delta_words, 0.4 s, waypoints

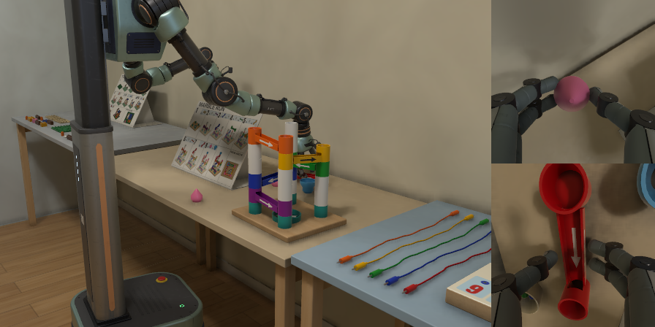R 227 521 1800, 15 98 14, -72 21 -66, 34, tips 0 -26 146, 12 25 147, -12 26 146. L -73 323 2314, 50 86 6, 7 3 -100, 32, tips 0 25 145, 12 -24 146, -12 -25 146. Base. Camera 566, 0 26 96, 100 1 0

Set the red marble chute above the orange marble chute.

R down 15 tipaway 0 close 24t500509500i500491500m500492500 L right 0 close 14t500489497i500511497m500509497 B500500500
